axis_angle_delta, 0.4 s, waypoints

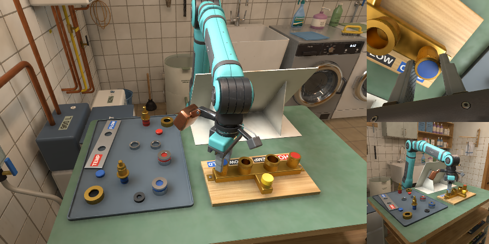R 744 -52 908, 0 0 -100, 71 -70 0, 33. Base. Camera 1201 -222 1392, -81 10 -58, 12 99 0

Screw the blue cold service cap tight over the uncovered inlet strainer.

position: 0.0 0.0 0.0; rotation: 0.00 0.00 -1.00 37.1; gripper: 2.4
base: 0.0 0.0 0.0
